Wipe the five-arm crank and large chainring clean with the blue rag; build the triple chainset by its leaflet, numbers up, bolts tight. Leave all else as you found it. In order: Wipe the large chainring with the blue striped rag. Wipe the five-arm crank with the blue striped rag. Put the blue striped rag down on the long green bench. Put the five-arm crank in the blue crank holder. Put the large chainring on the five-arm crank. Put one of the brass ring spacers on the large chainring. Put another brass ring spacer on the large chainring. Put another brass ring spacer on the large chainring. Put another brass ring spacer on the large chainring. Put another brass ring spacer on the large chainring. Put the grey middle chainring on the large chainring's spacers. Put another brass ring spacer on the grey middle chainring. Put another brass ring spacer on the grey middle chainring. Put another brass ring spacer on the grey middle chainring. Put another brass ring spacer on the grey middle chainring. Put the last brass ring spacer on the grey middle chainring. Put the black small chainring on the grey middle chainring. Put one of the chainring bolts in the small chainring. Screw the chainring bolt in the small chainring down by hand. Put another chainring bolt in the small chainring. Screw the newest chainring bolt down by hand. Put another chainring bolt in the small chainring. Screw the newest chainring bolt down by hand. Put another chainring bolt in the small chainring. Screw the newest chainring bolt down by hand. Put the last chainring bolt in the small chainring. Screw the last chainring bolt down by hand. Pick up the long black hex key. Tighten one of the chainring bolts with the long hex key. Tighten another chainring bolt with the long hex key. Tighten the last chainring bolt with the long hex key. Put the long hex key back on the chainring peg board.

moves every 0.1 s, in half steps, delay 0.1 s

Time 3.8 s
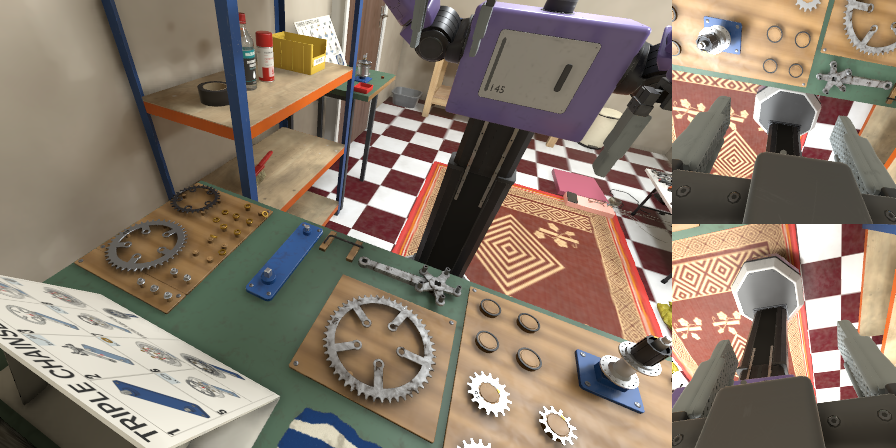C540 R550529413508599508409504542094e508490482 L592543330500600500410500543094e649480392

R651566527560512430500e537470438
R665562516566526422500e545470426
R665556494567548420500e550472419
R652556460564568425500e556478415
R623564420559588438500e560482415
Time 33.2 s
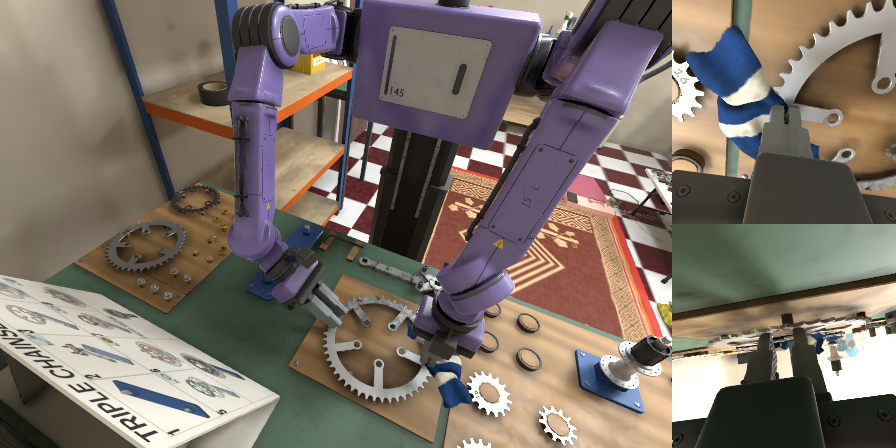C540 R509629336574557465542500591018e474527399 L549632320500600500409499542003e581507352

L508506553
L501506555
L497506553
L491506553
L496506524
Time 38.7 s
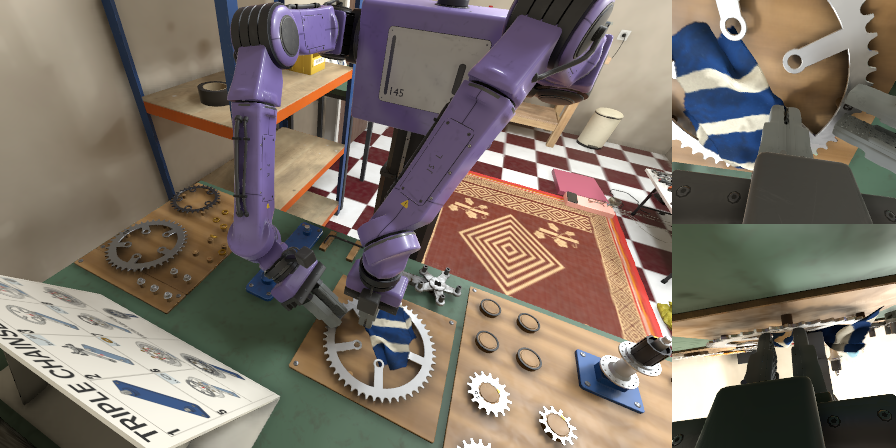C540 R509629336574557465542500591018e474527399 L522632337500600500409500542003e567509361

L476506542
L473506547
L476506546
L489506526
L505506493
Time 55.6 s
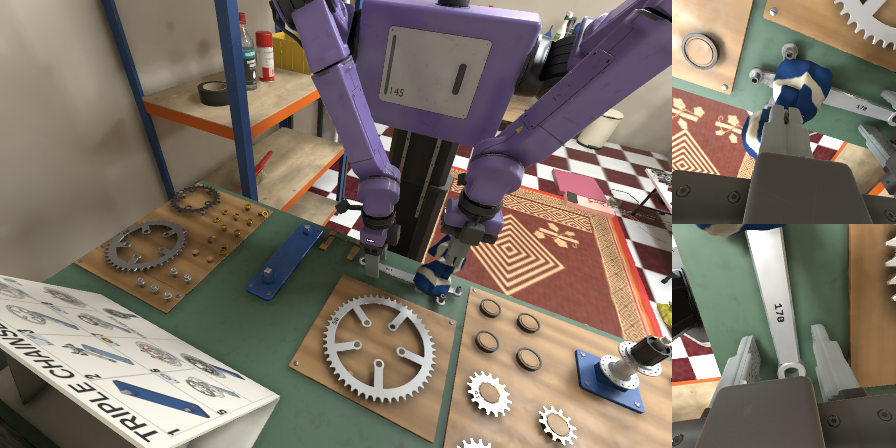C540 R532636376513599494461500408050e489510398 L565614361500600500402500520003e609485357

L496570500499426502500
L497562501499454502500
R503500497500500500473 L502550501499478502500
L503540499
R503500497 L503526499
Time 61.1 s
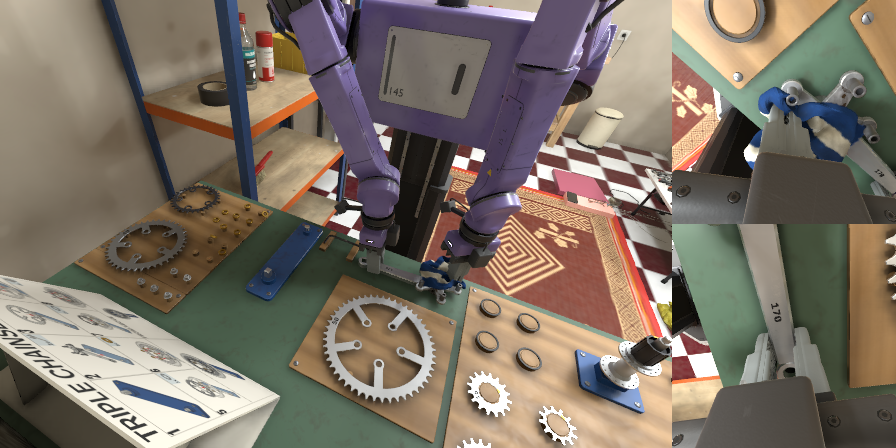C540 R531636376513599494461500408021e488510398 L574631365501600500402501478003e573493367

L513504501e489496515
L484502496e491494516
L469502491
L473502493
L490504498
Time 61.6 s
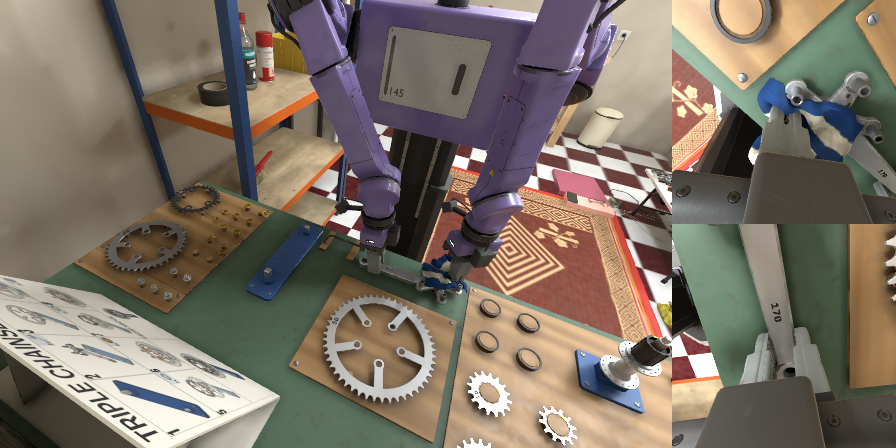C540 R531636375513599494461500408021e488510398 L573631365501600500402501478003e573493367

L516504504
L532506507
L530506506
L513504501
L485502494
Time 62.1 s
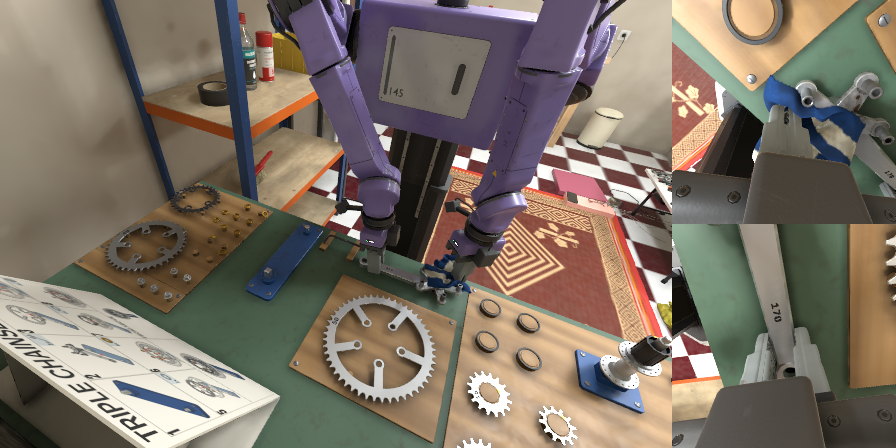C540 R531636375513599494461500408021e488510398 L576631366500600500403500478003e572494367

L469502491
L473502493
L484502496
L492498499
L490496498
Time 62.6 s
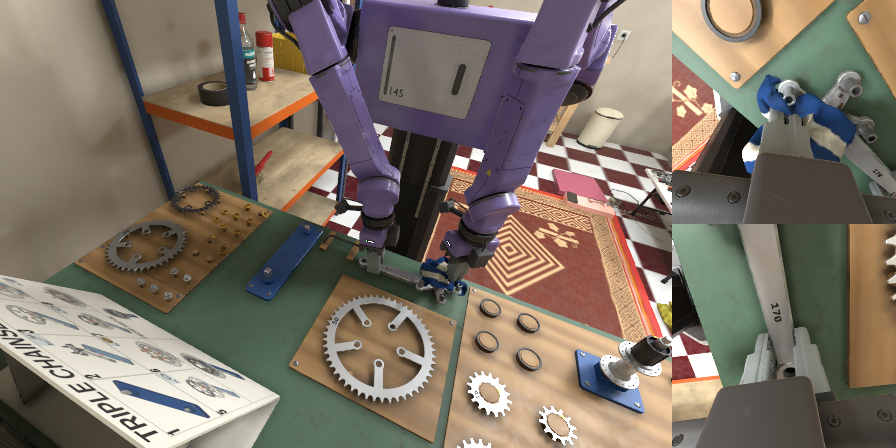C540 R531636375513599494461500408021e488510398 L572631365501600500403501478003e573493367

L481496494
L473500491
L471502487
L473502486500514500500
L482502486499556502500
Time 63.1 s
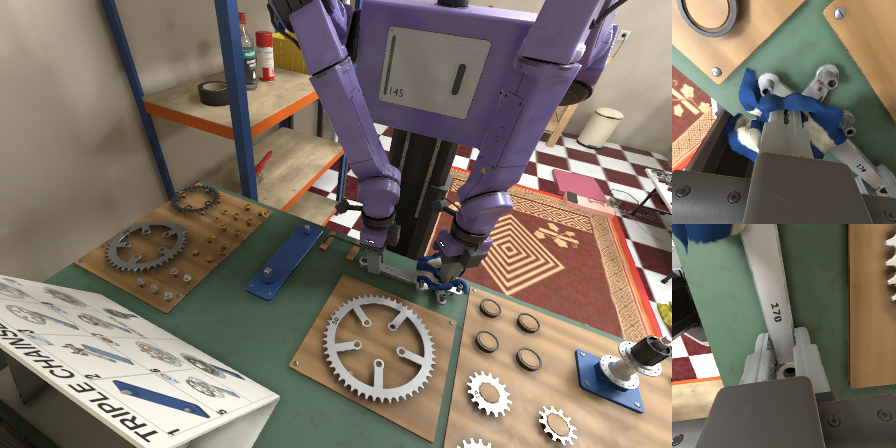C540 R531636375513599494460500408021e488510398 L567630363500600500402500478003e574492367

L492502488500600500500
L497504488500630500500
L498504488500638500500
L498504488500640500500
L498502490502626501500e526502479
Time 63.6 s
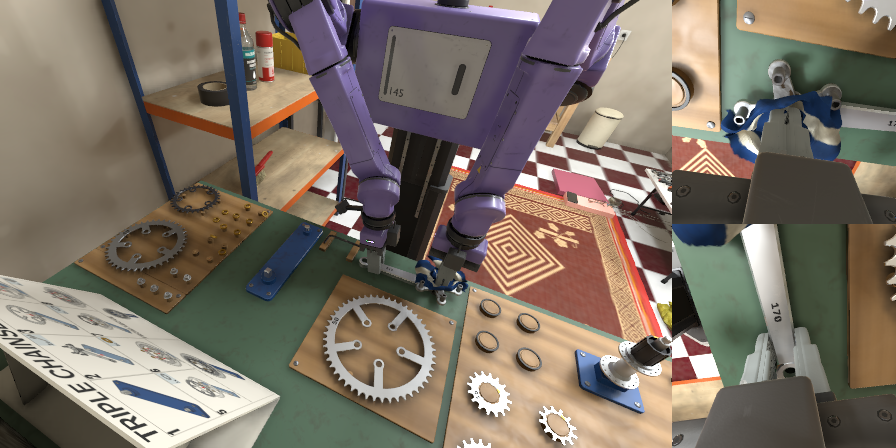C540 R531636375513599494460500408021e488510398 L565630361500600500415500553003e576492365

L499502491500584500500e522502483
Le512500492
L503504497
hold
hold
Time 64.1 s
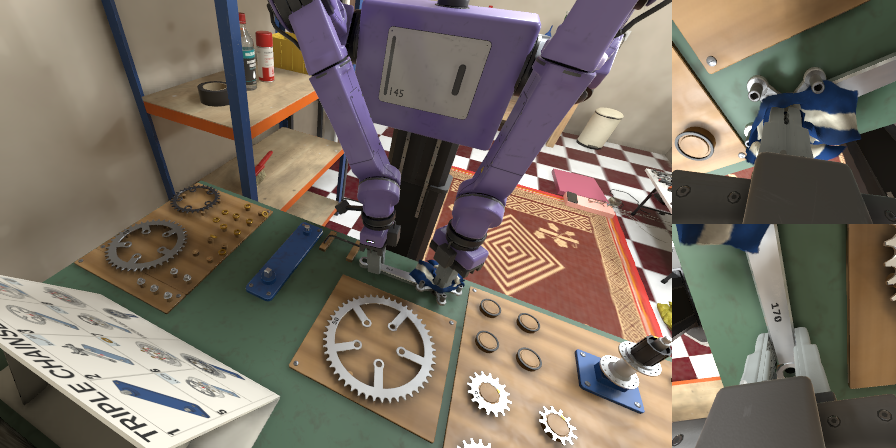C540 R531636375513599494460500408021e488510398 L564630360500600500449500586003e581493361

hold
L507504488
L511504479
L515506469
L518506468
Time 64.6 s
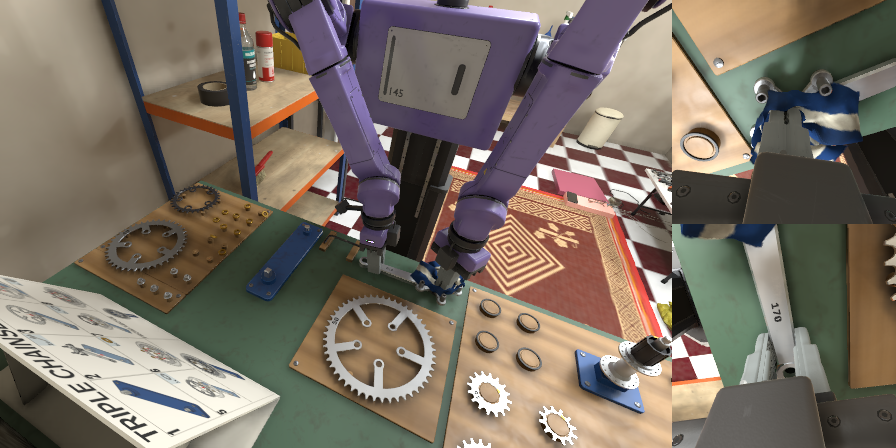C540 R531636375513599494460500408021e488510398 L565630358500600500449500586003e582493360

L522510459
L526512454
L522512464
L512508481
L496502509500502500500
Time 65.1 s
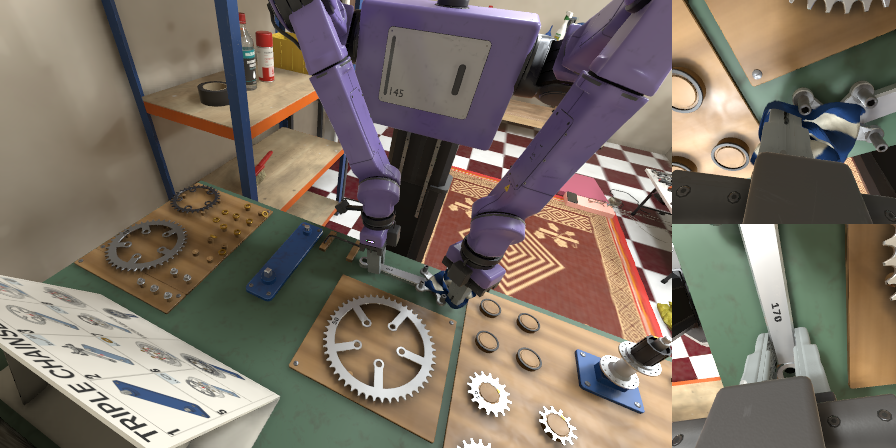C540 R531636375513599494460500408021e488510398 L569632350500600500449500586003e593496353

L486500529
L486500529
L495502513e471496516
L507504488e509502493
L519506471
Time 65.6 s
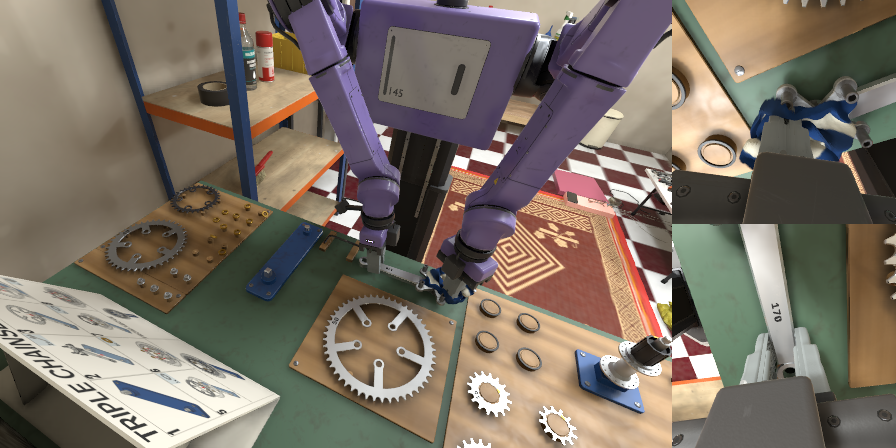C540 R531636376513599494460500408021e488510398 L567631354501600500449501586003e588495356

L520506469
L512504483
L496502509
L484500528
L486502529
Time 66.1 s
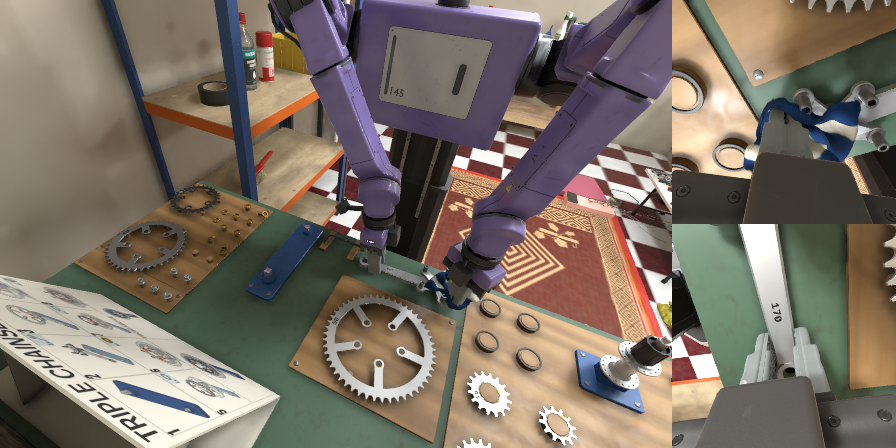C540 R531636375513599494460500408021e488510398 L569631351500600500449500586003e594496352

L495502513
L509504489
L519506471
L519506471
L511504485
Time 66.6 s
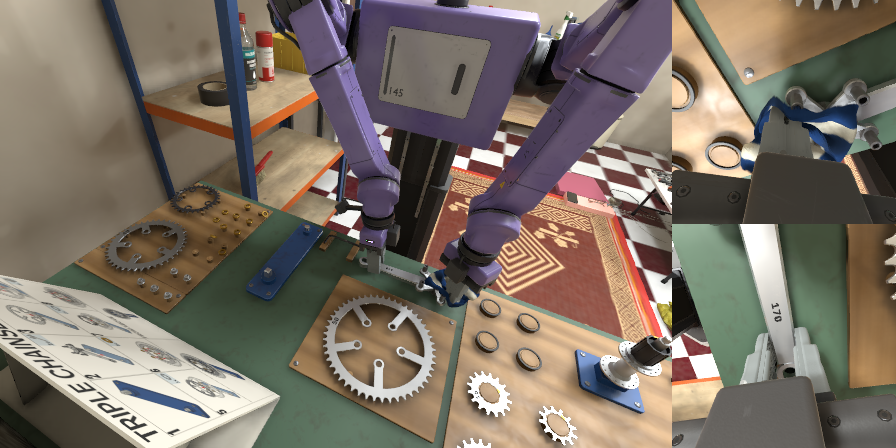C540 R531636375513599494460500408021e488510398 L569631351500600500449500586003e591496354

L496502509
L485500526
L485500526
L493502512
L509504489
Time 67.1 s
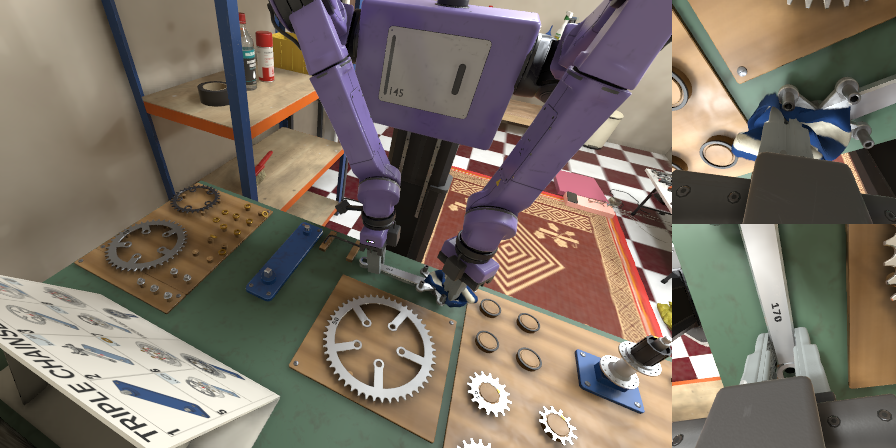C540 R531636375513599494460500408021e489510398 L567631354501600500449501586003e589495355

L519506471
L521506472
L511504485
L496502509e475494513
L485500526e452490525
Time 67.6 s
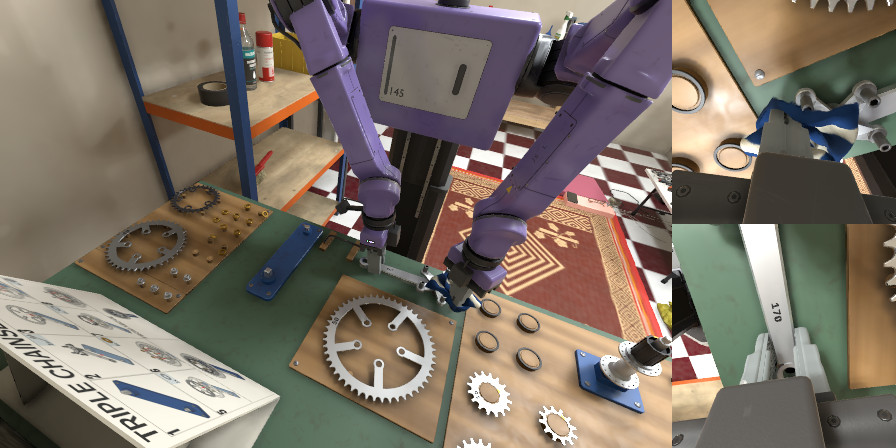C540 R531636375513599494460500408021e488510398 L570632350500600500449500586003e593496352

L485502526e451490527
L491502516e465494520
L498500506
L499496506
L496496514
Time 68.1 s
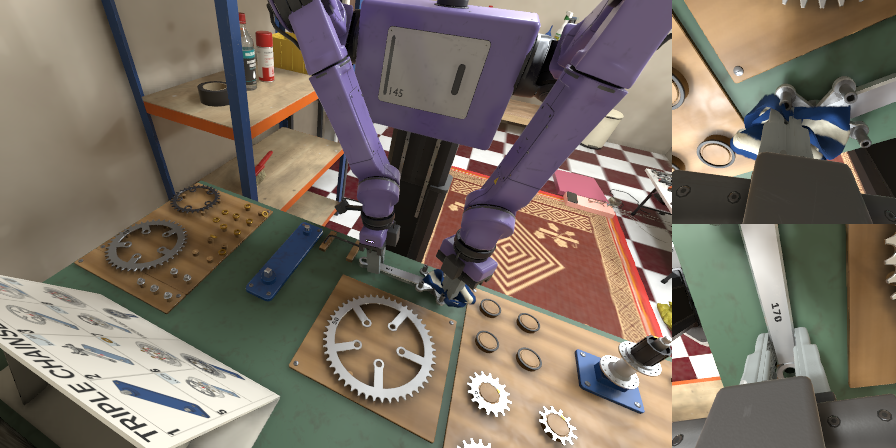C540 R531636375513599494460500408021e488510398 L567631354501600500449500586003e588495355

L492494523500496500500
L491482520500478500500
L493470512499456502500
L478472506499440502500
L456486507502436501500
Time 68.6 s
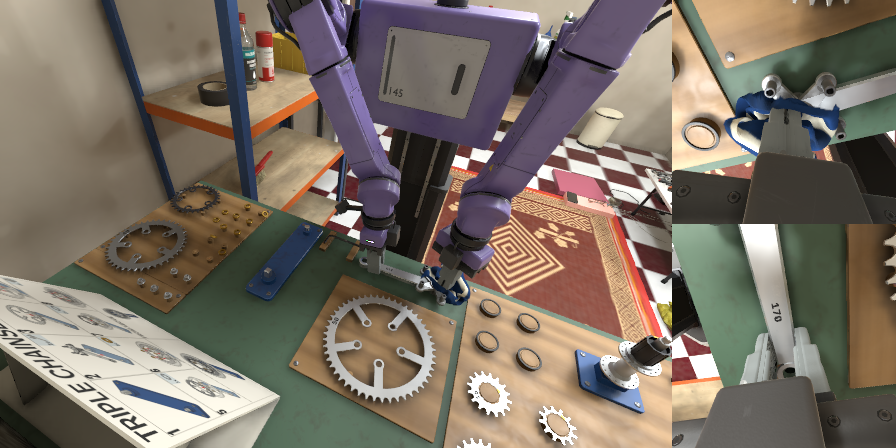C540 R531636375513599494460500408021e489510398 L565627358500600499436501577003e586491359

L435500509502436501500
L433506510502438501500
L454510506500456500500
L477512503
L497512501
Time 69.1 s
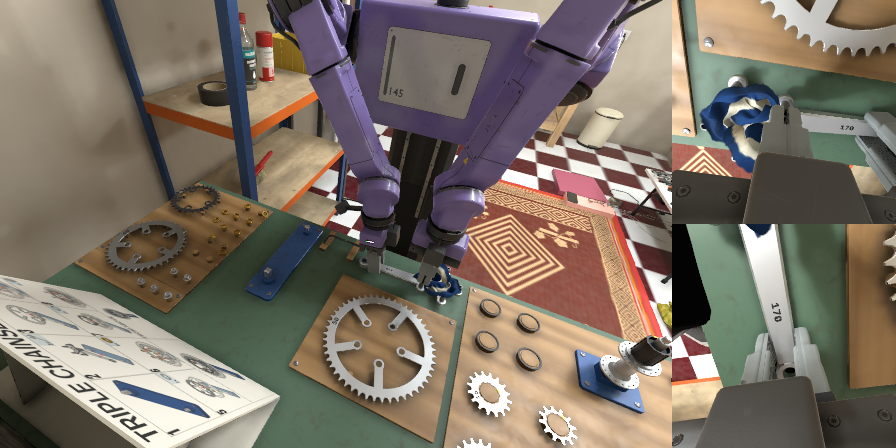C540 R531636375513599494460500408021e488510398 L553626360501600500410501544003e581491362

hold
hold
hold
hold
hold
L501504498
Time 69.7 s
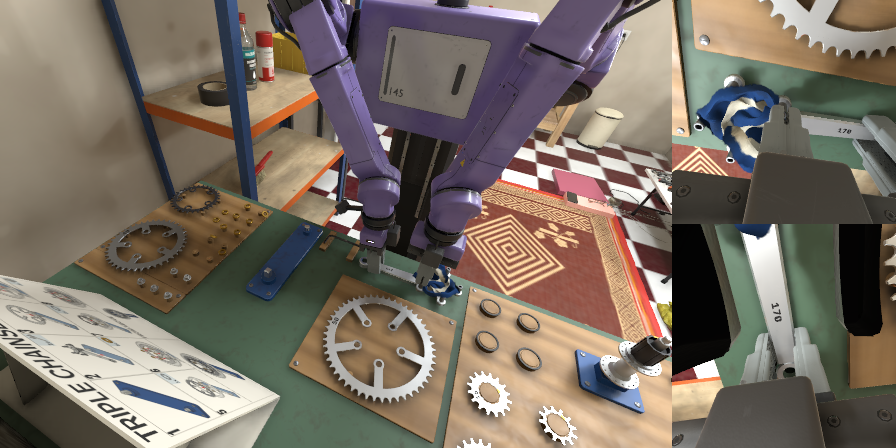C540 R531636375513599494460500408021e489510398 L553627360500600500410500543003e579492362

L502504496
L498506488
L494504482
L496506483
L501504494
L509506515
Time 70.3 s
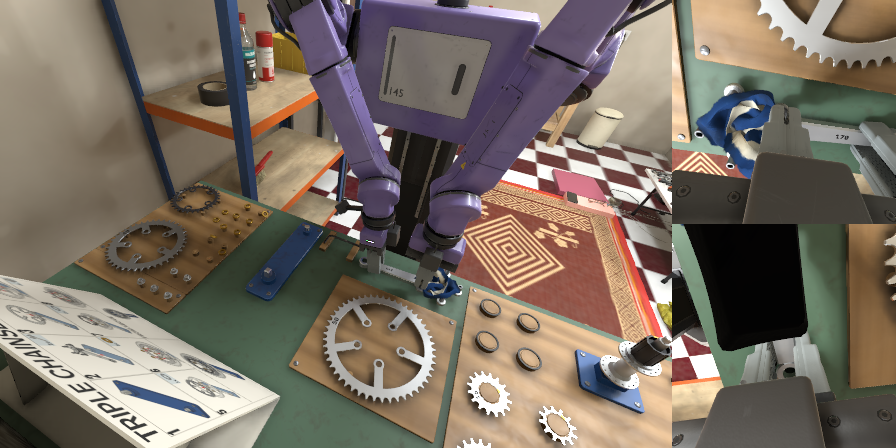C540 R531636375513599494460500408021e488510398 L552627358500600500410500543003e581493361

L515504530
L516504529
L510506513
L498506484
L490504467
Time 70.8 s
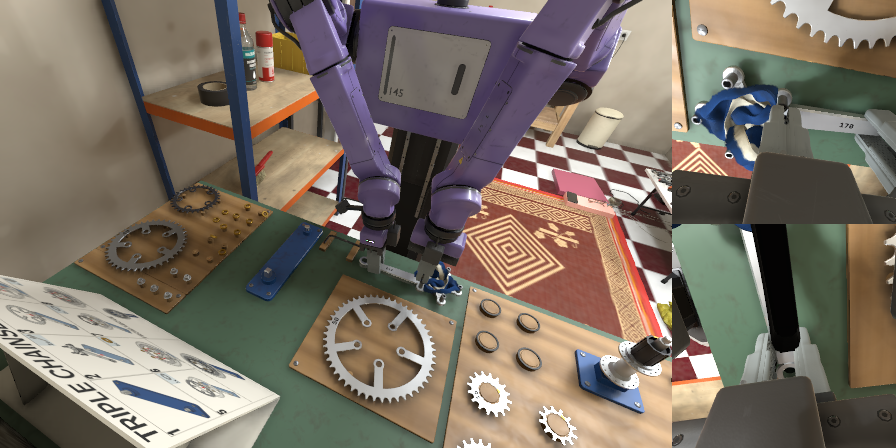C540 R531636375513599494460500408021e489510398 L554627362500600500410500543003e578492364

L490504467
L496506483
L508506512
L515504530
L516504529
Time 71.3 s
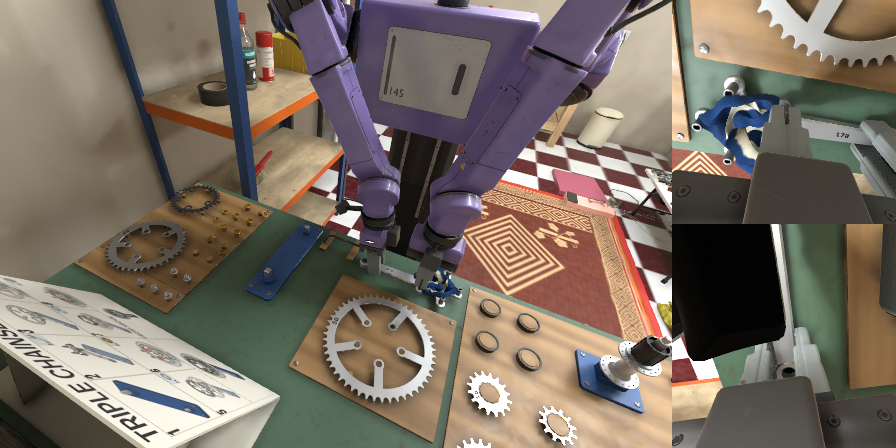C540 R531636375513599494460500408021e489510398 L553627359500600500410500543003e580493361

L508504512
L496504483
L488506467
L490506467
L496506483
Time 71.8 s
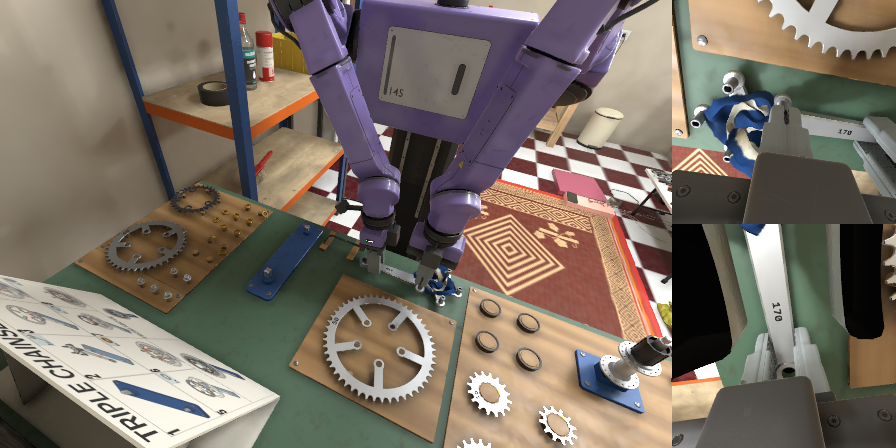C540 R531636375513599494460500408021e489510398 L553628359500600500410500543003e579493362

L509506510
L515504526
L517504527
L510504513
L497504486
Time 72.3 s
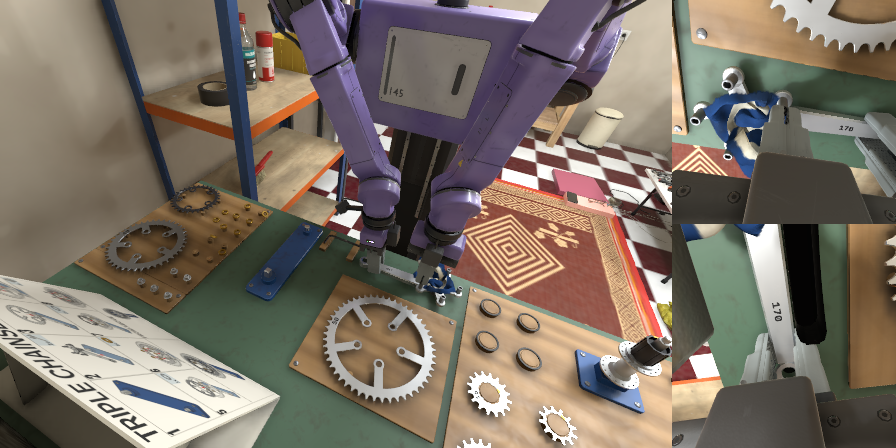C540 R531636375513599494460500408021e489510398 L554628362500600500410500543003e577492364

L488506467
L488506467
L496504483
L508504512
L515504530
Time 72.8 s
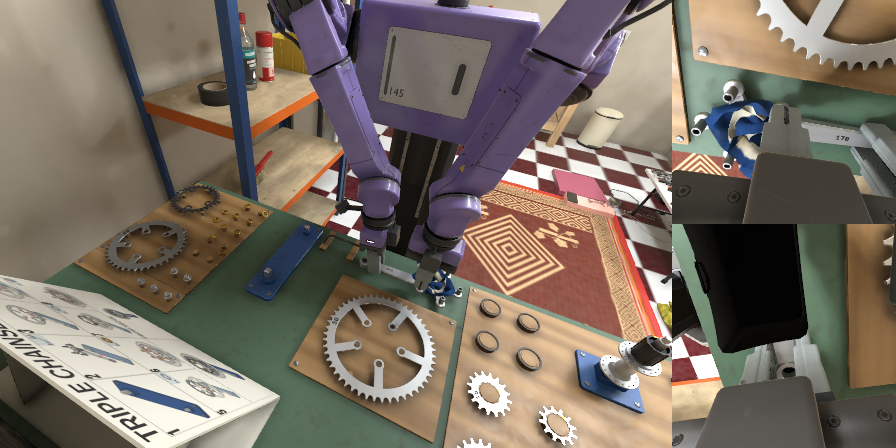C540 R531636375513599494460500408021e488510398 L552628358500600500410500543003e580494361

L515504530
L511504515
L502506494
L497506481
hold
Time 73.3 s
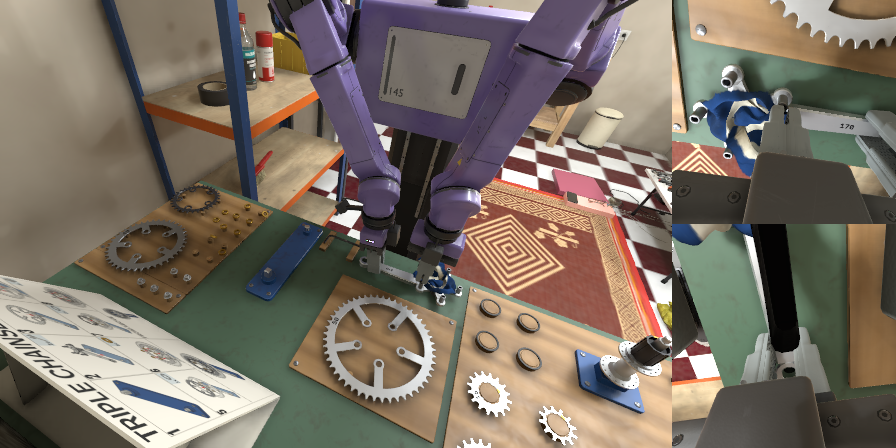C540 R531636375513599494460500408021e489510398 L554628362500600500410500543003e576492365

hold
hold
hold
L502492496
L503482499
L509482519499498502500
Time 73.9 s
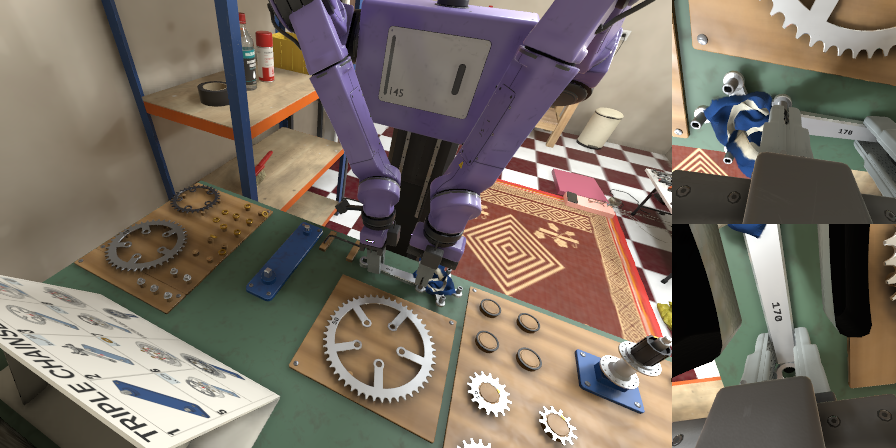C540 R531636375513599494460500408021e489510398 L553628360500600500410500543003e578493363

L520492541
L527502559
L529504560
L521510542
L515514521
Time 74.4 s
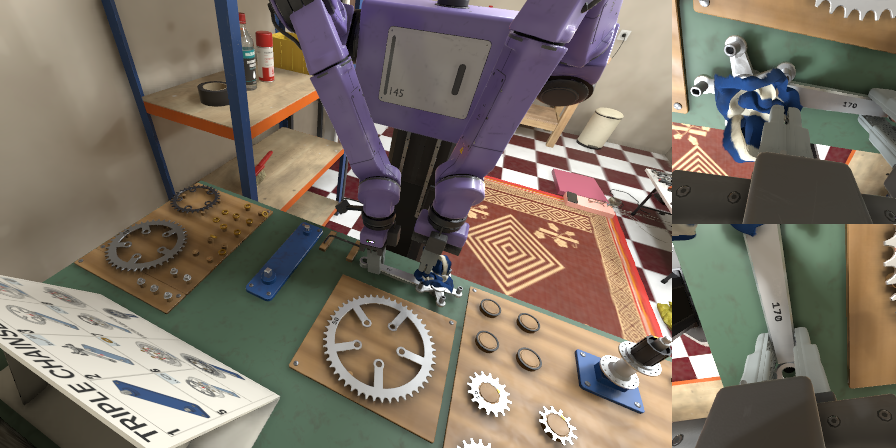C540 R531636375513599494460500408021e489510398 L556625368500600500409500542003e574488371

L507514505
hold
hold
hold
hold
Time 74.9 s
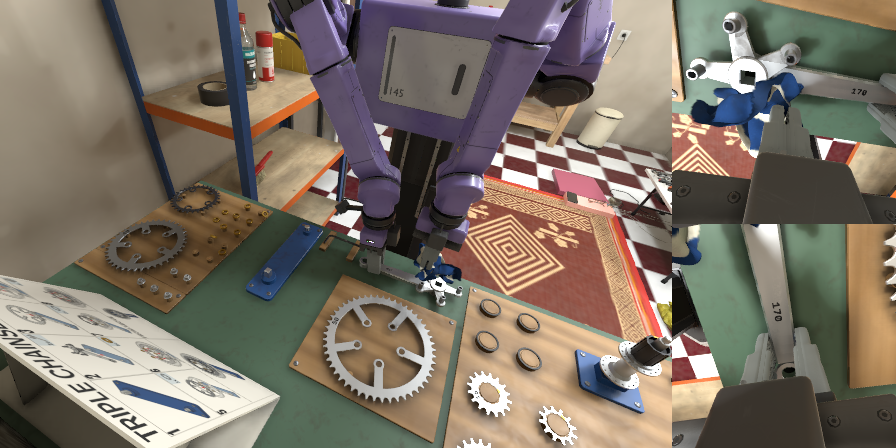C540 R531636375513599494460500408021e489510398 L558627371500600500409500542003e570489374

hold
hold
L502506496
L498506488
L495506481
hold
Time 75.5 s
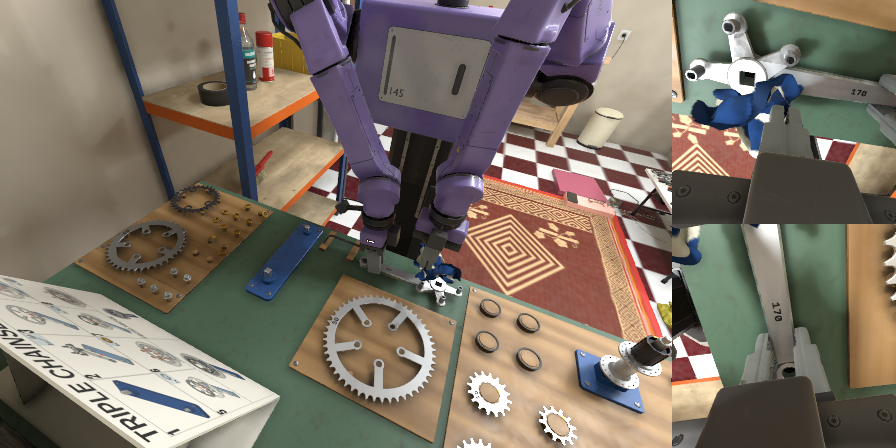C540 R531636375513599494460500408021e489510398 L558627371500600500409500542003e571489373

L502504494
L509506515
L511506520
Le483498519
L508504508
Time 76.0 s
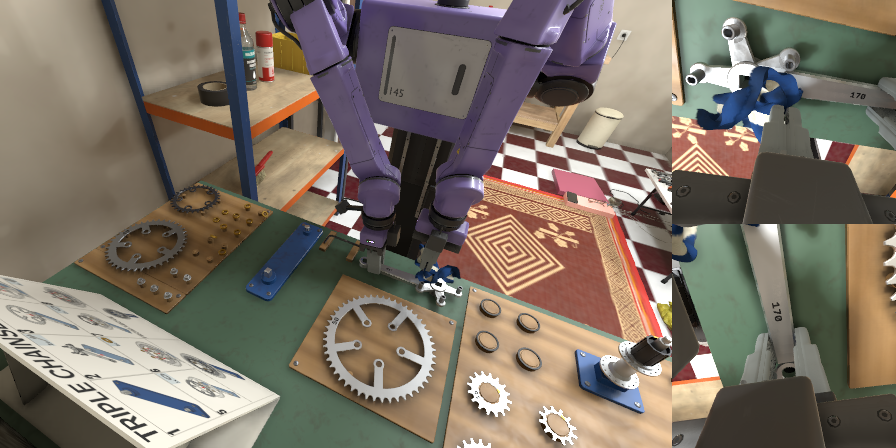C540 R531636375513599494460500408021e489510398 L558627371500600500409500542003e570489374

L507504505e495498507
Le500500500
L505506504e511502485
L506506502501500498500e530508461
L510508507e530508461
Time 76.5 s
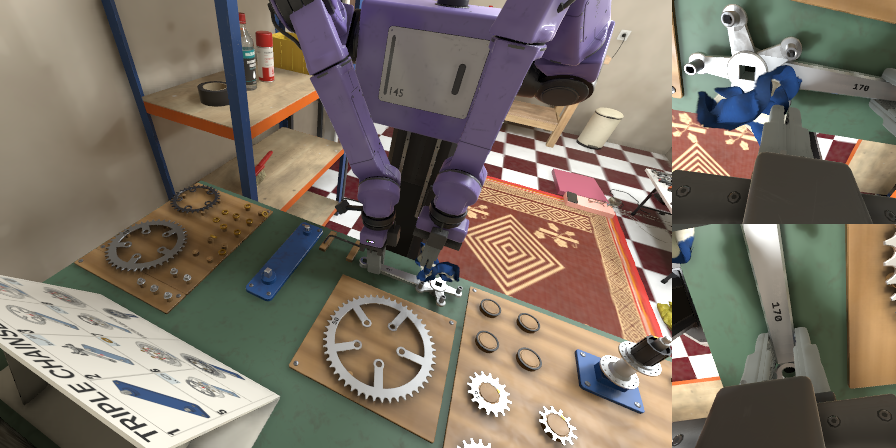C540 R531636375513599494460500408021e489510398 L558627372500600500409500543003e570489374

L510508507e519508471
L507508503e509508484
L494506482499500502500e522512468
L487506469
L489506469
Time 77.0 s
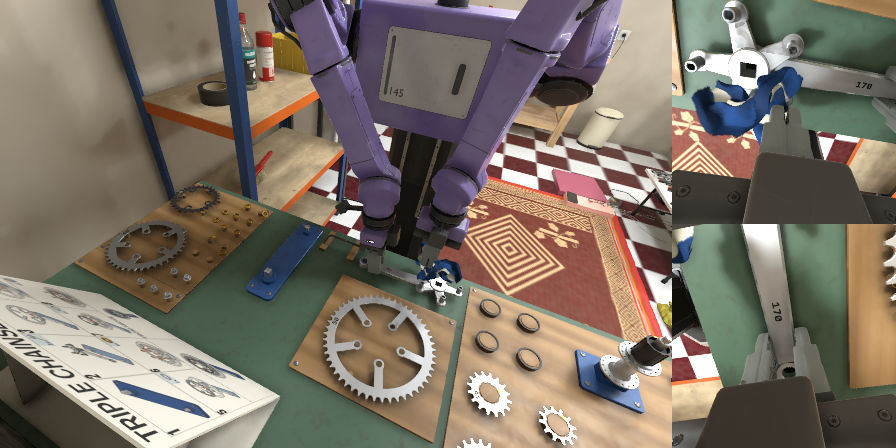C540 R531636375513599494460500408021e489510398 L558627372501600500410500543003e575490368

L499508487e509510484
L511510515e468500525
L520510535e442494554
L521510533
L513508514
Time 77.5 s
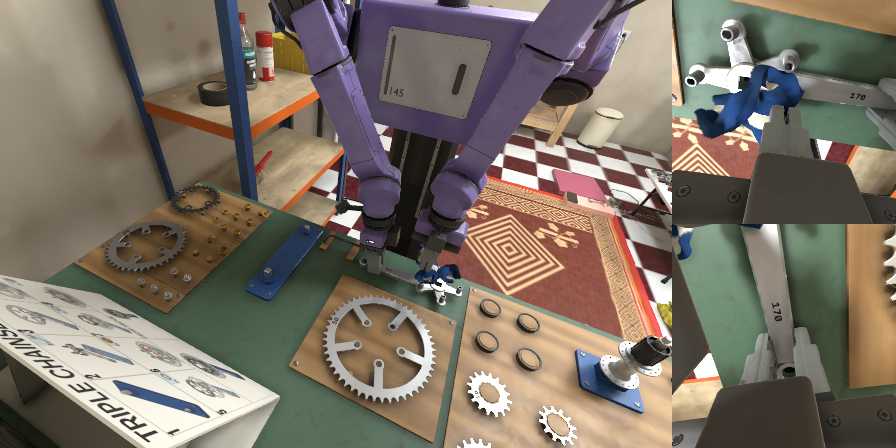C540 R531636375513599494460499408021e489510398 L558627371500600500409500542003e577491366

L498504484
L492504468
L493508471
L500510489
L511510515e467500527
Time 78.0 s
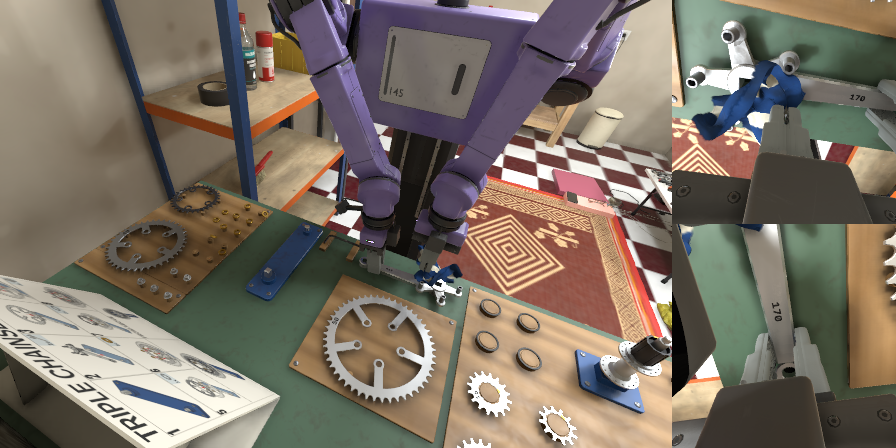C540 R531636375513599494460500408021e489510398 L557627369500600500409500542003e580491363

L519510532
L519508532
L513508516
L497504486
L492506468
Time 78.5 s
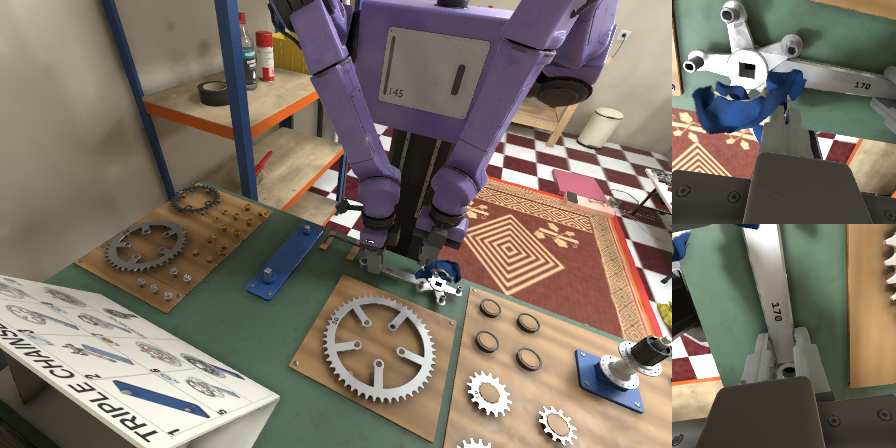C540 R531636375513599494460500408021e489510398 L558627373500600500409500543003e573490371

L492508468
L501508487
L509508515e465498526
L520510535e440492555
L521508533
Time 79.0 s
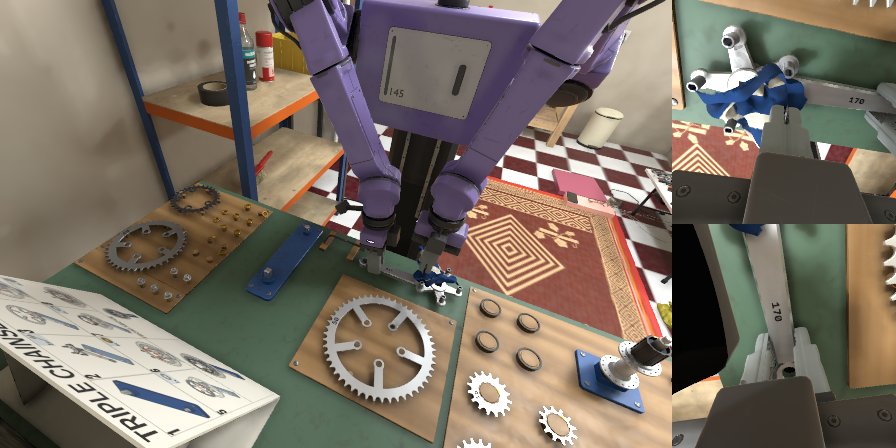C540 R531636375513599494460500408021e489510398 L557627369500600500409500542003e580491363

L514508517
L504506495
L498506484
L497506486
hold
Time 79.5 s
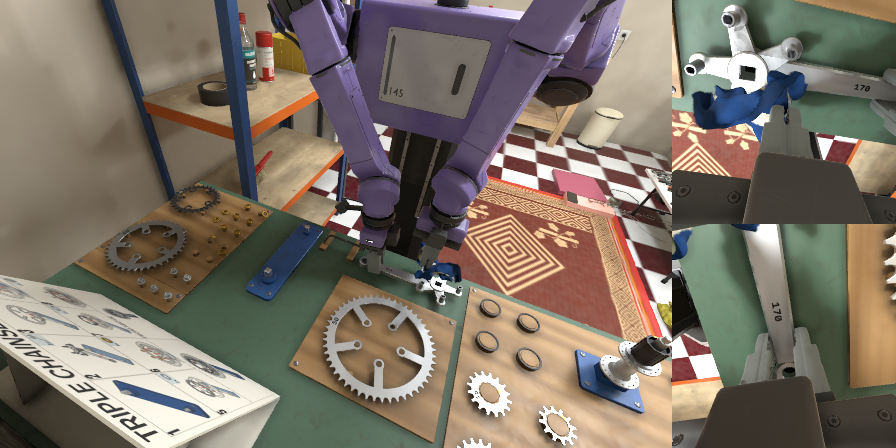C540 R531636375513599494460500408021e488510398 L558627372500600500409500542003e576490367

hold
L504506500
hold
hold
L499480491
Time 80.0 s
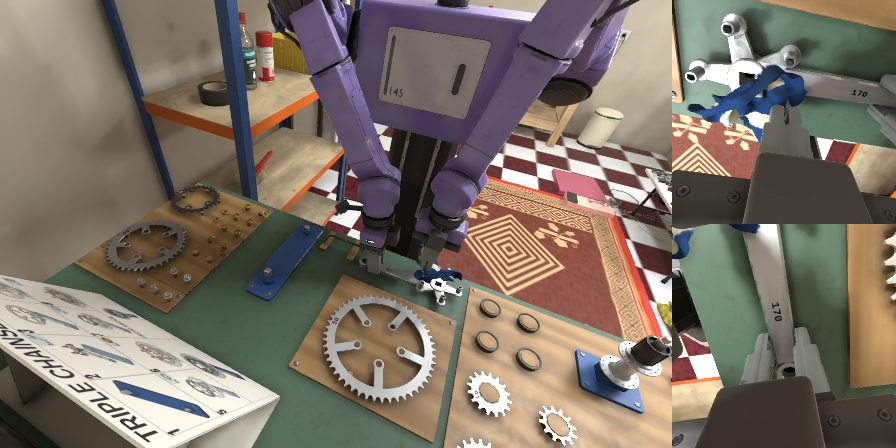C540 R531636375513599494460500408021e489510398 L558627371500600500409500542003e578491365

L494456482
L486426461
L480414446
L467404423e609488473
R503502499500500500515 L460408409e583500479
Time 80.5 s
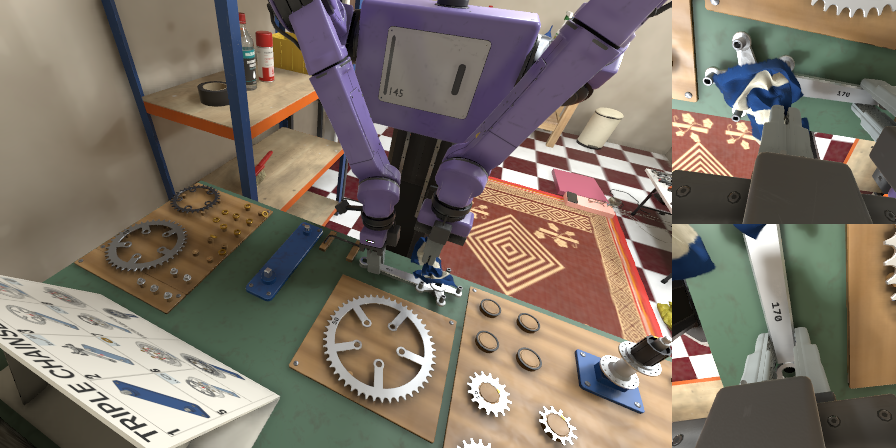C540 R531636375513599494460500408021e488510398 L555617366500600500409500542003e595487359

R501502498 L452428388e547516477
R501498498 L447456375e505532472
R499480497501500503500 L442478366e475546468
R502458494502500505500 L439490363e457552469
R520438489504500510500 L440494366497500501500e449556472
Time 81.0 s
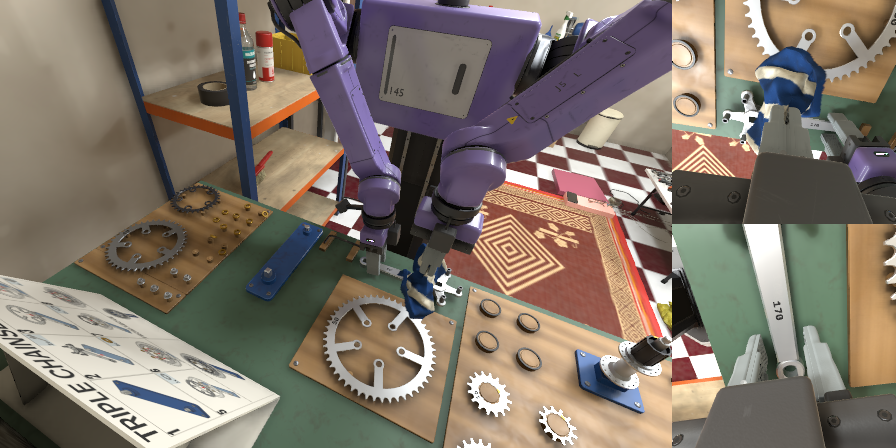C540 R531635376513599494460500408036e488509398 L545602343500600501410500543003e609491352

R543434481505500513534 L443494374
R572450468507500514500 L452496393
R591472460507500514500 L463498413
R595490460505500513500e549526482 L476500444
R581496467504500510500e531534483
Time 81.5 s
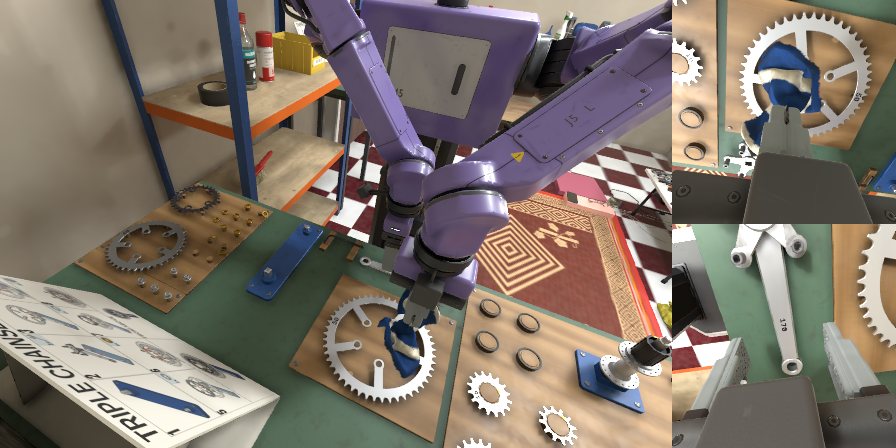C540 R541623371504600498460500408070e494506399 L533601318500600500409500542003e602503346

R551500478e507526490
R524502489501500503500e490510498
R506502496
L503502499
hold
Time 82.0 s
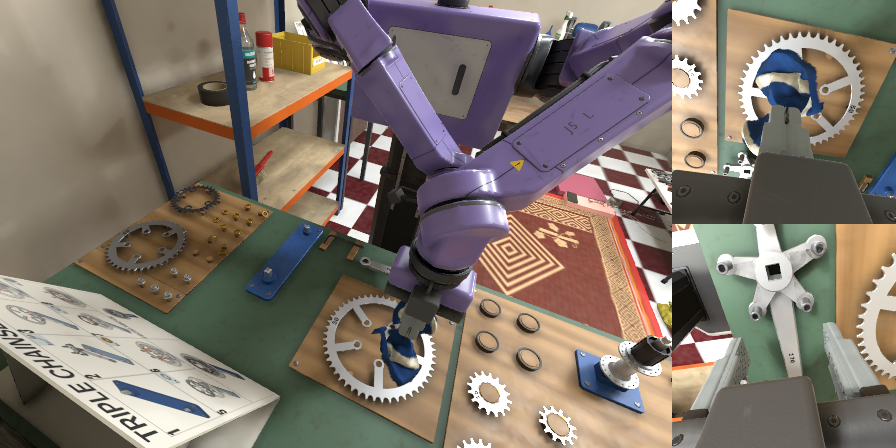C540 R551622367500600500460500408070e500512396 L531600315500600499410500543003e600505346

hold
hold
R502504496
hold
hold
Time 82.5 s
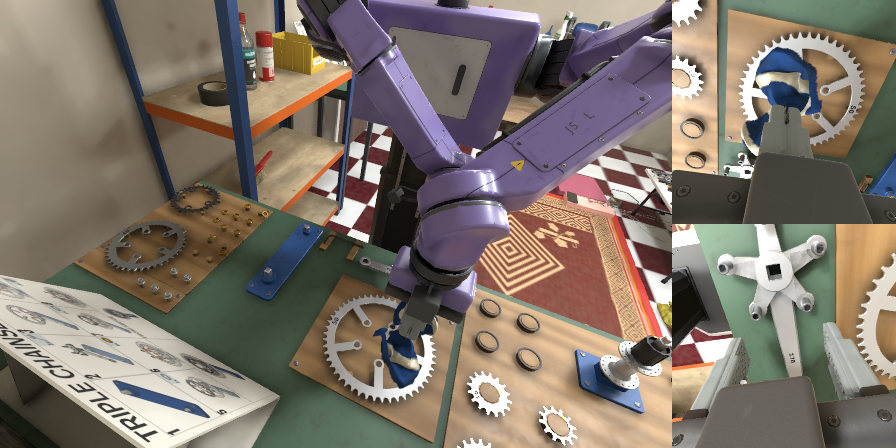C540 R551622367500600500460500408070e500512396 L531600314500600499410500543003e600504346

hold
hold
hold
hold
hold
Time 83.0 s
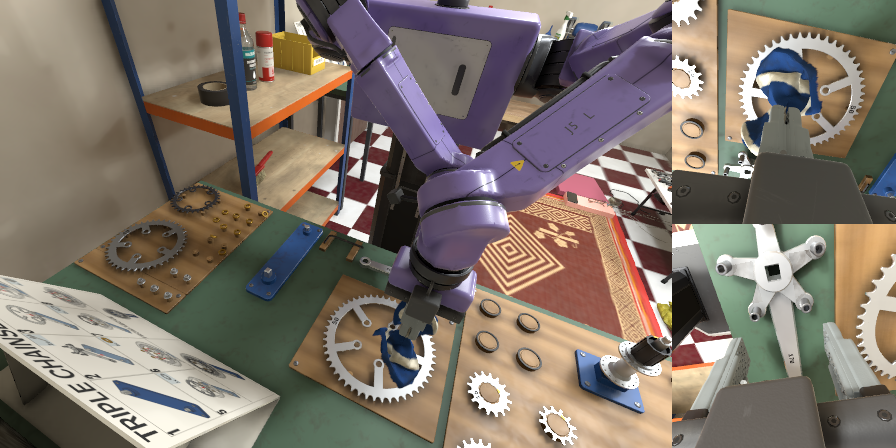C540 R551622367500600500460500408070e500512396 L531600314500600499409500543003e600504346

hold
hold
hold
hold
R477506508497500497480 L520502524
R454508517495500491500 L542502550e519468512
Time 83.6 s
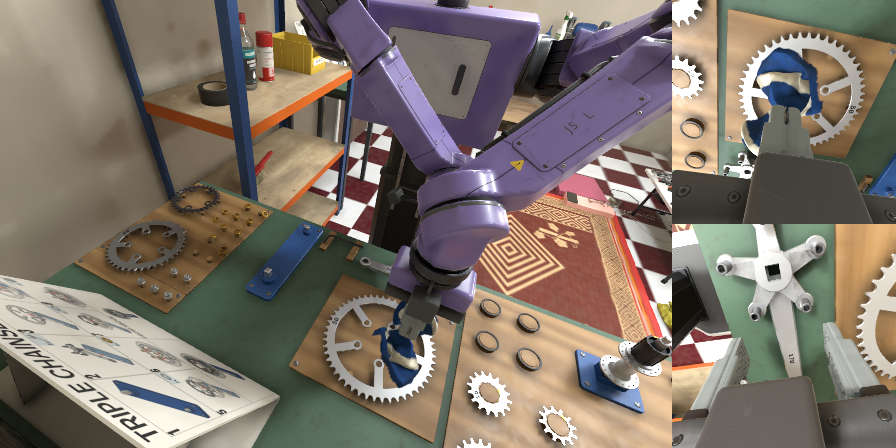C540 R551622367500600500460500408070e500512396 L531600314500600499410500543003e600504346

R425510527493500486500 L567502583e540448519
R418510535494500484500 L582502602e547442527
R421510534494500484500 L589510614e541440532
R435510531495500485500 L587520613e527448533
R460508518 L571532598e504462526
